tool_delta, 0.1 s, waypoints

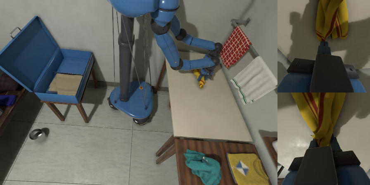R 672 907 830, 0 100 0, 100 0 -4, 39. L 723 873 971, 0 100 0, -91 0 41, 2. Base. Camera 1215, 8 81 58, 99 -10 0

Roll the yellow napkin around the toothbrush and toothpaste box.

R500500502500501500493 L499510483500500478498 B501500500
